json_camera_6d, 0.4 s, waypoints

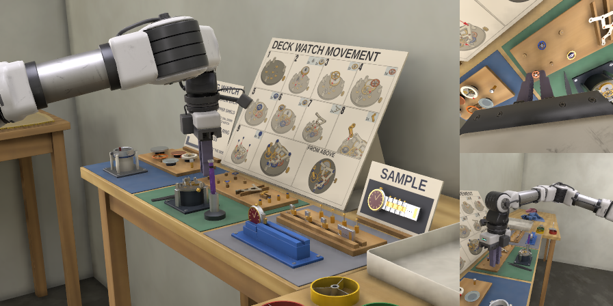R -46 30 1537, 6 97 25, 23 23 -95, 14. Base. Camera 1281, -5 -97 -25
{"arm": {"position": [-0.046, 0.030, 1.537], "rotation": [0.973, -0.110, 0.205, 0.226, 0.235, -0.945], "gripper": 0.014}, "base": [0.000, 0.000, 0.000]}

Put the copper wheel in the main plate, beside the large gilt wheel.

{"arm": {"position": [-0.058, 0.012, 1.491], "rotation": [0.972, -0.106, 0.209, 0.228, 0.231, -0.946], "gripper": 0.009}, "base": [0.000, 0.000, 0.000]}
